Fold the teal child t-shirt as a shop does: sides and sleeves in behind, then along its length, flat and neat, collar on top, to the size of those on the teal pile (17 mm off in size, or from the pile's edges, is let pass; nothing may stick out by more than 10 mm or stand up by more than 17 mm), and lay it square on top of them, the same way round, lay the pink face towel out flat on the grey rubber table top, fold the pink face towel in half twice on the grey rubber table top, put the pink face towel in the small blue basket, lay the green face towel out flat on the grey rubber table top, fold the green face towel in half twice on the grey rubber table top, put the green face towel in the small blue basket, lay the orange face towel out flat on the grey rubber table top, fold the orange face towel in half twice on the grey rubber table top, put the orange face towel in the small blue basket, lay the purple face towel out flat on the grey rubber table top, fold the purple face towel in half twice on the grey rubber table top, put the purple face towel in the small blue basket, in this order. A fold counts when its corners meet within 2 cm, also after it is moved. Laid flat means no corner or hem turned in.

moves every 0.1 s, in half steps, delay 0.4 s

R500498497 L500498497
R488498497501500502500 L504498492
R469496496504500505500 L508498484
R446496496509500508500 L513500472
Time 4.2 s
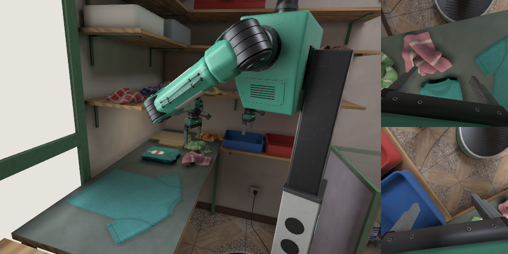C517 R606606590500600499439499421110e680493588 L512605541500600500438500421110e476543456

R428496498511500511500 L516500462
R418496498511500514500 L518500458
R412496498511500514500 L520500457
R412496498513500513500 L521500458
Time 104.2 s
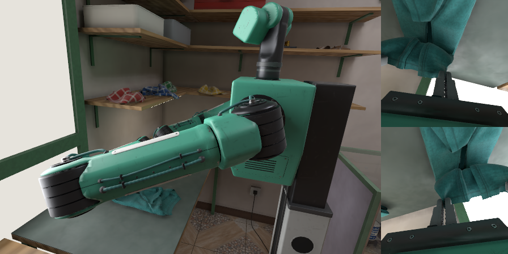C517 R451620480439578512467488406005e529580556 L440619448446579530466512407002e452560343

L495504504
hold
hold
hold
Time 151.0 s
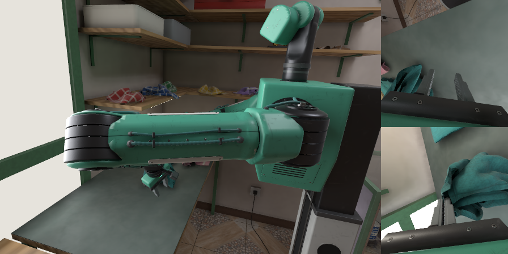C517 R465603499431569520566572481003e560571562 L481628447515589543440542432043e465536342

hold
R502498499
hold
hold
hold
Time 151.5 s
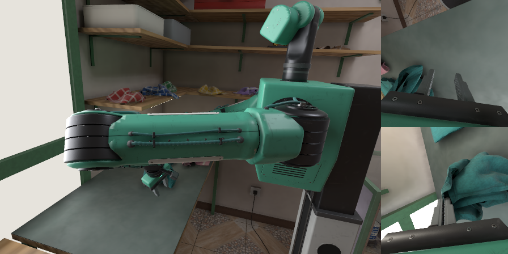C517 R465603499431569520566572481003e560571562 L481628447515589543440542432043e465536342

L504498499
L507494502502496496500
L511490507504492489500
R502498499 L516486511506488485500e500504497
Re496494501 L521480517508482481500e500504497
L523474523510478474500e502510496
L524468527513474467500e503516490
L523460530513468462500e503518485
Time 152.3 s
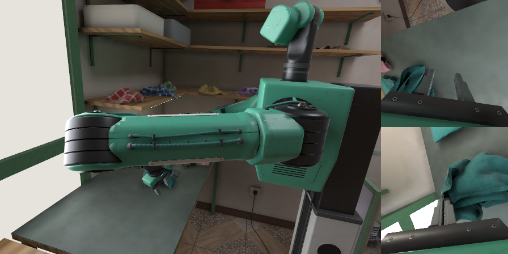C517 R465603499431569520566572481003e560571562 L482627448517588544444546431043e465537341

L521452534514464456500e504518482
L517442538514460453500e505520484
L511438537515456448500e506526482
L502432539517452444500e507526479
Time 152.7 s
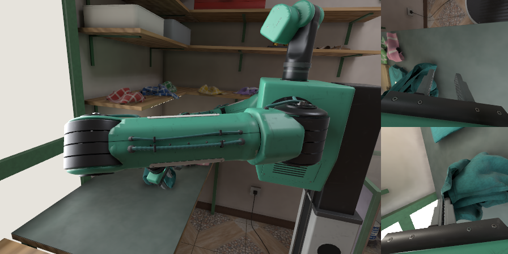C517 R465603499431569520566572481003e559570562 L487621453526579556470562427043e465537340

L490426536518450438500e507524477
L477422533517448434500
L465422530516444429500
L452426522515442425500e512532476
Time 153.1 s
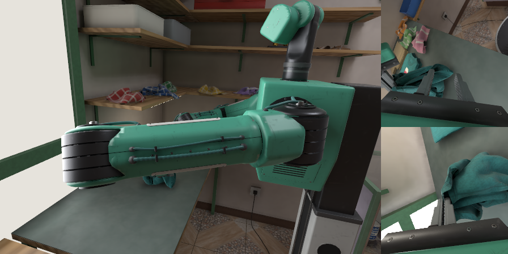C517 R465603499431569520566572481003e559570562 L489608462532560573519571433043e466541336

L440430514515442422500e512526476
L428440502513442419500
L421452493512442417500
L418462483512442415500
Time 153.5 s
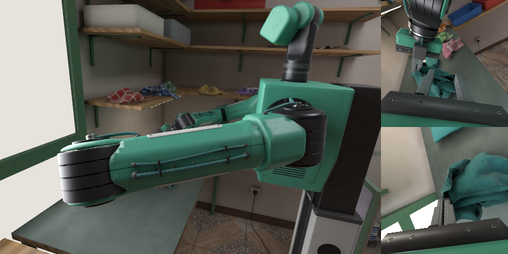C517 R465603499431569520566572481003e559570563 L483592469523536591575553460043e468545331

L419476474511444413500e515528473
L422490465509446414500e515524473
L428504457508446413500e516524475
L438516450506448414500e516520472
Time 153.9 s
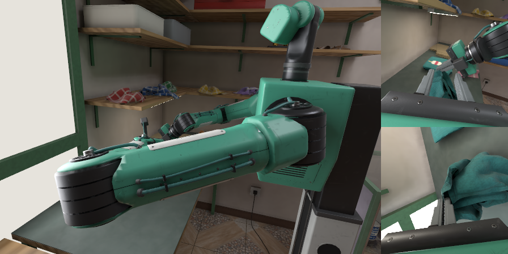C517 R465603499431569520566572481003e559570562 L466580469497520598600497503043e470549325

L450528445505450415500e516520475
L463534443503452416500e516518478
L480536445502456418500e514512479
L493538445501460420500e514510479
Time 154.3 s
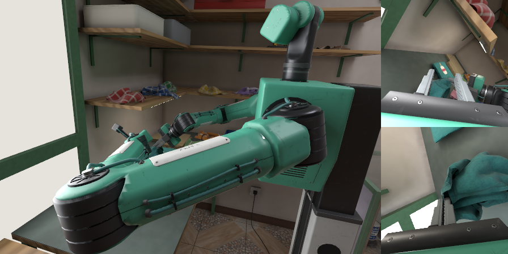C517 R465603499431569520566572481003e559570562 L450579461471524593567436538043e474554319

L505538448499462424500e514512479
L518536451499466427500e514512482
L527530453497470431500e514508482
L532526457496474437500e512506483
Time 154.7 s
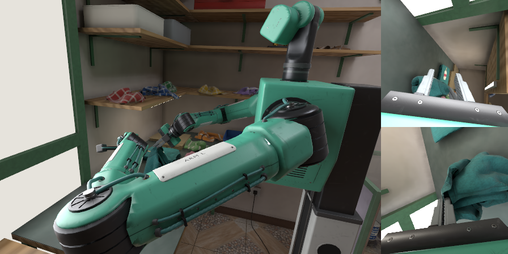C517 R465603499431569520566572481003e559570562 L442587449463544581501412548043e477557313

L536520462497478441500e512506486
L540514466495480445500e510508487
L541508471495484451500e509504488
L539506475497486457500e508504491
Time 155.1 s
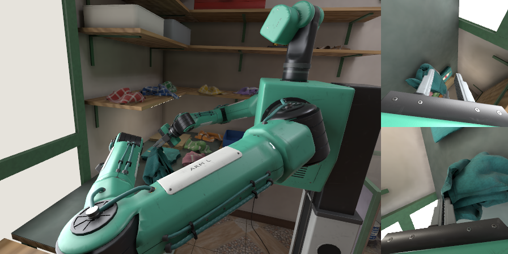C517 R465603499431569520566572481003e559570562 L446594438473563572445428542043e481560308

L536502477496490462500e507504492
L532500480497492470500e507504492
L527498486496494475500e503504498
L521496491498496481500
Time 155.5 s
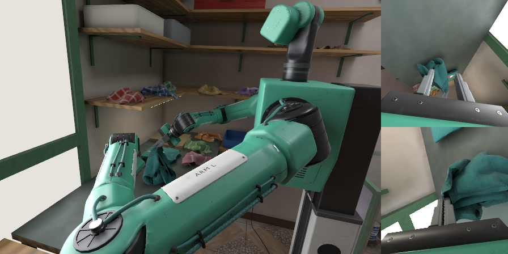C517 R465603499431569520566572481003e559570562 L454598431490573568416458533043e484561304

L515496493499498488500
L509498495499498493500
hold
hold
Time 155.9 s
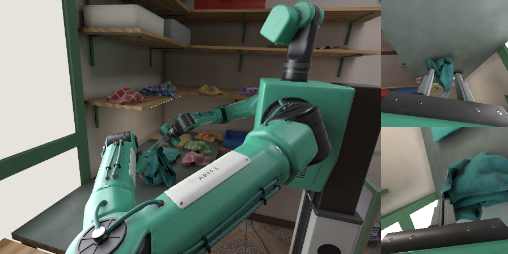C517 R465603499431569520566572481003e559570562 L461598427503575566407478529043e485561302

hold
hold
L503498500
L504498502
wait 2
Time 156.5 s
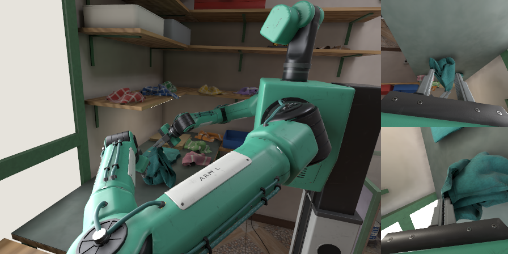C517 R465603499431569520566572481003e559570562 L462598426506575566405483528043e486561302

R513486490497500492500 L499494483499500498500
R522472480496500485500 L496492465499500496500
R532460470494500479500 L492490448501500494500
R536454462493500475500 L492490438501500492500
R535454460492500473500 L493490439501500492500
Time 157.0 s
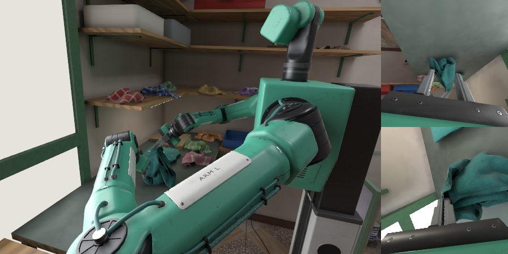C517 R465603499431569520566572481003e559570562 L462598427506575566405483528043e486561302

R530460461489500473500 L494492447501502492500
R525468460483498475500 L496492455501502492500
R518470458478496479500 L496492462502500493500
R515472458475494481500 L499492466501500494500
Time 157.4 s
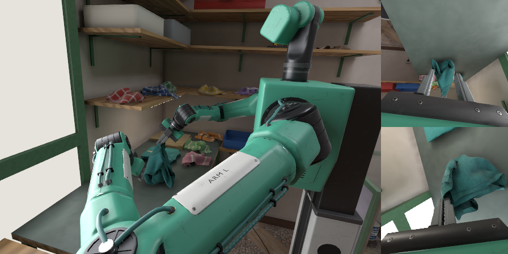C517 R471595493441579517576561478003e554566561 L460596417509575565405487528043e491559294

R516472455472494481500 L499492466501500494500
R514474453472494481500 L499492470501500494500
R510476454472494481500 L499494473501500494500
R507480454472494481500 L498494478501500494500
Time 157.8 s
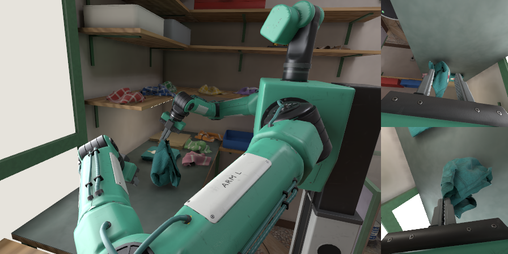C517 R476588484457590506586543473003e546564558 L459595406514573566404492528043e496557288

R504484456474494482500 L501494484502500493500
R501488466479494486500 L503496490
R502492476485496491500 L504496495500500497500
R503496488
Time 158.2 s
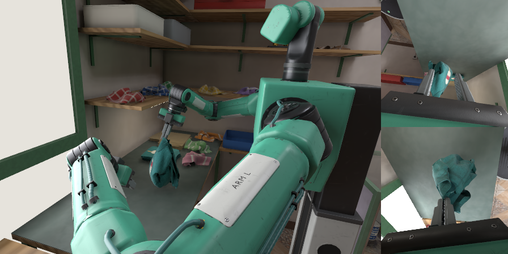C517 R479583474471595486592524471003e543564555 L458593399517572567404496528043e499555284

R503498498499500498500
R503500500499500498500 L503498500
hold
hold
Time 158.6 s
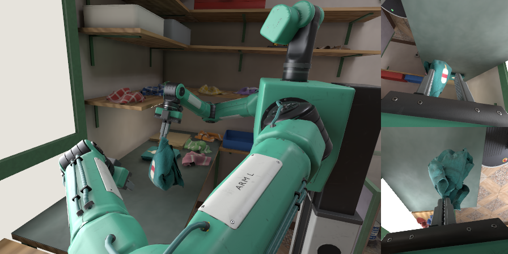C517 R479580466482594470595509472003e539566551 L458593397520571568404500528043e501555283

hold
hold
hold
hold
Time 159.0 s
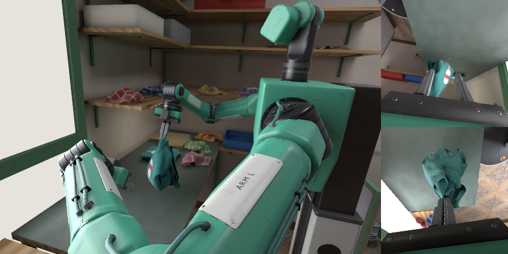C517 R479580466483594469596508472003e539567551 L458593396520571568404500528043e501555283

hold
hold
hold
hold
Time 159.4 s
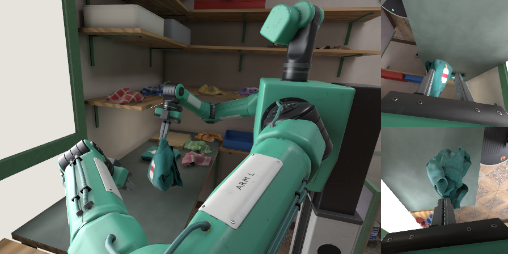C517 R479580466483594469596508472003e539567551 L458593396520571568404500528043e501555283

hold
hold
hold
hold
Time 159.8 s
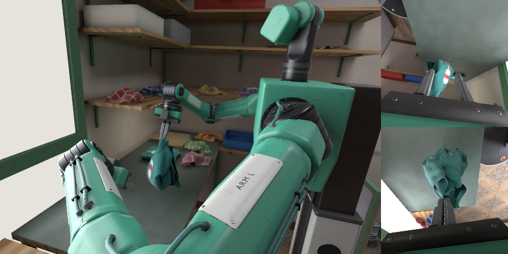C517 R479580466483594469596508472003e539567551 L458593396520571568404500528043e501555283

hold
hold
hold
hold
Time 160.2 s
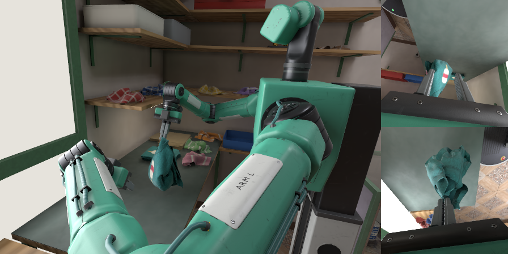C517 R479580466483594469596508472003e539567551 L458593396520571568404500528043e501555283

hold
hold
hold
hold
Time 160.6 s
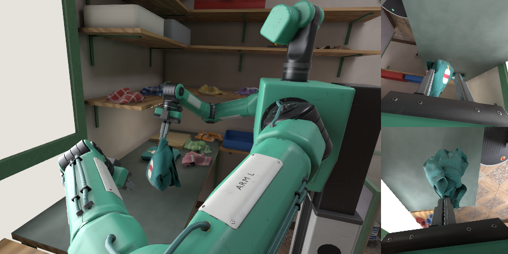C517 R479580466483594469596508472003e539567551 L458593396520571568404500528043e501555283

R503498500500506500500 L505496506
R501498502500514500500 L505494514503500500500
R501498502500520500500 L506492521504500499500
R503498500500524500500 L508492524506500498500e487502513
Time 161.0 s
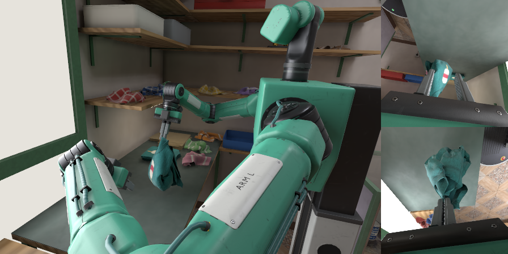C517 R479580466483594469596508472003e539567551 L458593396520571568404500528043e501555283

R502498499500526500500 L510492525506500498500
R502498499500528500500 L507492525506500498497
R501498502500528500500 L507492525504500499500
R501498502500528503500 L507492525506500501500
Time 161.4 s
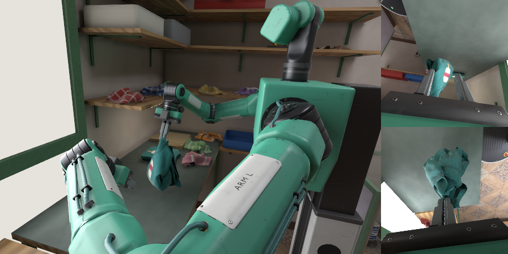C517 R479580466480594471593508463003e539567551 L459592399520570569404500528043e500555284

R503498500500528503500 L508490527507500499500
R503498500500528500500 L510490525506500498500
R501498502500528500500 L510492525506500498500
R501498502500526500500 L507492525506500498500
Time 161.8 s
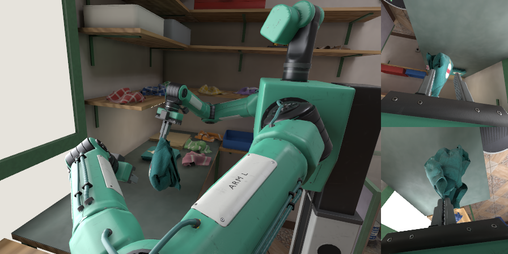C517 R479580466476594475584508447003e538567550 L460591404521567571404500528040e498556286

R501498502500526500500 L507492525504500499497
R503498500500528500500 L510490525504500499500
R503498500500528500500 L510490525506500498500
R503498500501528502500e490482500 L508492524506500498500
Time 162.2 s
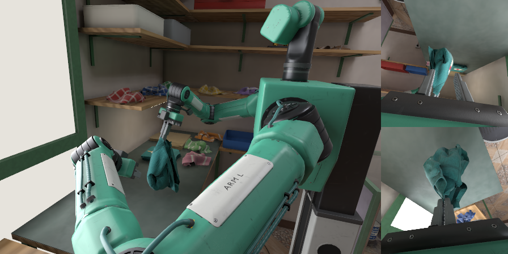C517 R478580466470594481571508430003e537568549 L461589409522563574404500529040e496558289

R503498500500528500500e489468506 L507492525507500499500
R501498502500526500500e489466506 L507492525
R501498502500526500500e490476503 L508492524504500499500
R504498502498528501500e490476500 L508490527506500498497
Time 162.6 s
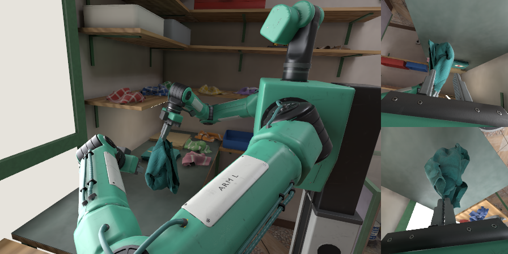C517 R478580466467594488553508416003e535568547 L462588415523559577404500529037e494560291

R504498502498528501500e490470500 L508490527506500498500
R503498500500528500500e486464498 L508490524506500498500
R503496500500526500500e486460498 L508492524506500498500
R503496500500526500500e487460500 L508492524507500499500
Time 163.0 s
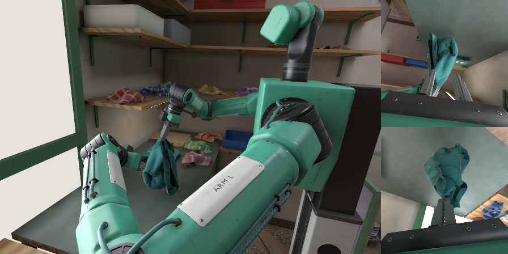C517 R478580466465594496535509407003e533562548 L463586420524556579404500529037e492562294

R504498502500528500500e486460495 L507492525506498501500
R506498501500528500500e488462497 L508492527504498499500
R503498500500526500500 L510490525506500498500
R503498500500526500500e486480488 L508492524506500498500
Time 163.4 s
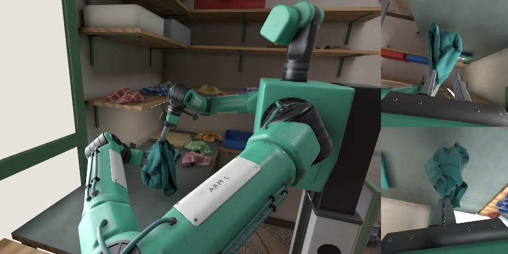C517 R478580466465594503514509401003e530554548 L465585426525552582404500529034e490564297

R504498499500528500500e487466493 L507492525504500499497
R506498501501528502500e489460493 L508490524504500499500e488504517
R504498502501520502500e491468495 L506492518504500499500e491502515
R503496500500514500500e494478495 L504494512504500499500
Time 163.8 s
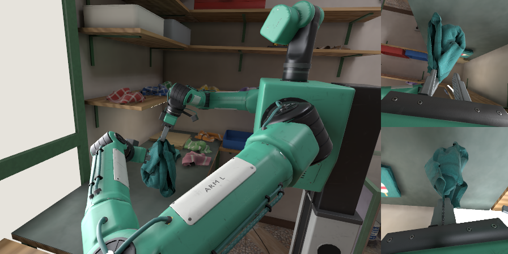C517 R478580466466594510494509401003e527547547 L466583431525548584404500528034e489566300

R503496500 L503498508
hold
hold
hold
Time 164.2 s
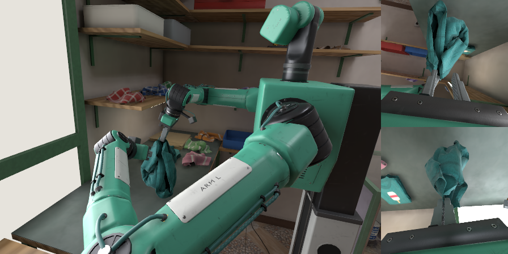C517 R479581466469593517475509404003e525539545 L467582436525545586404500528031e487567303

hold
hold
hold
hold
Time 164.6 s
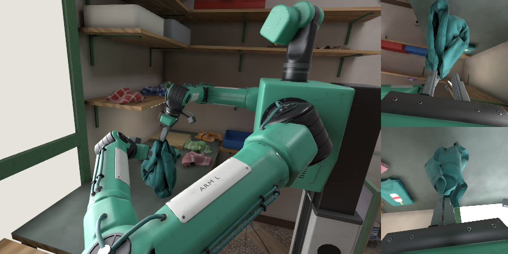C517 R479580466469594518472509404003e524538545 L467582437525544586404500528031e487567303

hold
hold
hold
hold
L513502510503494500500
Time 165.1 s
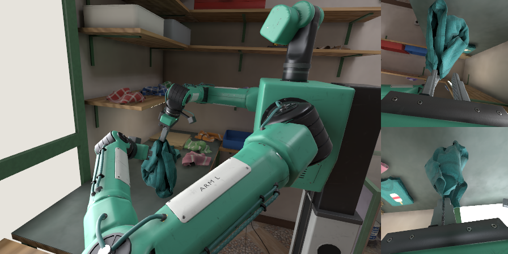C517 R479580466469594518472509404003e524538545 L467582437525544586404500528031e487567303

L522506521506486501500
L529512531507480499500
L530516535509476498500
L528516536512474499500
